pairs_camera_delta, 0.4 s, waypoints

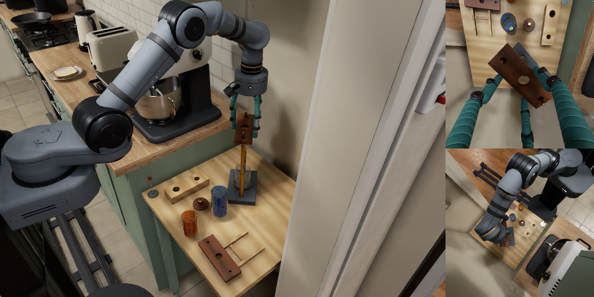R 86 -73 1045, 1 79 61, -99 -7 10, 81. Base. Camera 890, -1 -78 -62

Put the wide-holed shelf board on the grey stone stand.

position x=+1 y=+69 z=+55 rotation rx=+0.0 ry=+0.0 rz=-0.1 grip=-8 | base forward=+0 left=+0 turn_left=+0.0
